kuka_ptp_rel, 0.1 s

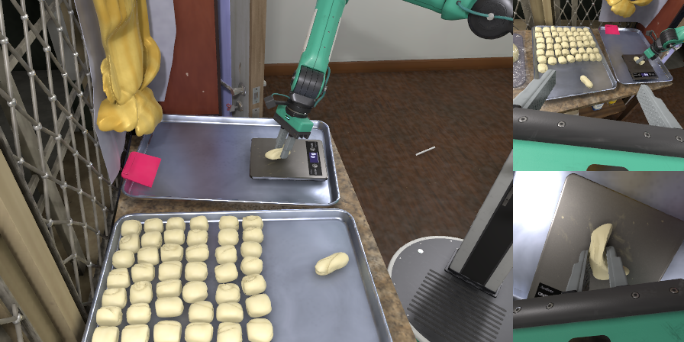R joints 7 98 -43 111 -114 40 52, 433 -593 51, 30 -11 -95, -34 -94 0, 22. L joints 49 21 -27 122 -109 77 0, 532 -2 404, 30 -87 -39, -94 -34 3, 110. Torso joints 727. Camera 1201 -83 764, -60 -47 -65, -63 78 2

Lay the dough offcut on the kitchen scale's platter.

R: PTP_REL {A1 -0.08, A2 0.01, A3 -0.09, A4 -0.01, A5 0.13, A6 -0.20, A7 -0.21}
R: GRIP(50.7)
